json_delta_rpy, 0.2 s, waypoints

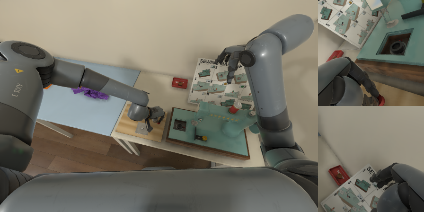R 506 -288 362, 3 -5 -100, 100 6 3, 96, tips 17 -13 122, 29 106 123, 6 107 125, -18 107 121. L 428 -6 53, -1 -1 -100, -60 80 0, 0, tips 16 -40 123, 24 -54 124, 6 -44 67, -13 -41 59. Base. Camera 120 -2 696, 54 -1 -84, -3 -100 0

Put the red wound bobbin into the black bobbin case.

{"right": {"position": {"x": -0.3, "y": -0.1, "z": 0.1}, "thumb": {"thumb_x": -0.2, "thumb_y": 0.1, "thumb_z": 0.0}, "index": {"index_x": 0.0, "index_y": -0.1, "index_z": 0.0}}, "left": {"position": {"x": -0.1, "y": 0.3, "z": 4.5}, "rotation": {"roll": 0.1, "pitch": 0.0, "yaw": 0.0}, "grip": 0.01, "thumb": {"thumb_x": 1.0, "thumb_y": -2.4, "thumb_z": -0.6}, "index": {"index_x": 0.0, "index_y": 3.1, "index_z": -0.7}, "middle": {"middle_x": 0.0, "middle_y": 0.0, "middle_z": 1.0}, "ring": {"ring_x": 0.0, "ring_y": -1.0, "ring_z": 0.1}}}
